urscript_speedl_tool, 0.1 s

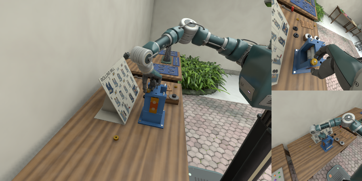R 95 374 689, 0 100 -1, 66 0 75, 34, tips 15 22 124, 24 72 125, 6 72 126, -10 41 66, -21 39 59. Base. Camera 1362, 4 49 87, 100 -8 0

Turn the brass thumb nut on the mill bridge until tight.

speedl(in_tool([-0.006, -0.002, 0.002, -0.02, 0.00, -2.05]), a=5)
rq_move(163)
set_thumb([0.000, 0.000, 0.000])
set_index([0.000, 0.000, 0.000])
set_middle([0.000, 0.000, 0.000])
set_ring([0.000, 0.000, 0.000])
set_little([0.000, 0.000, 0.000])
set_base([0.000, 0.000, 0.00])
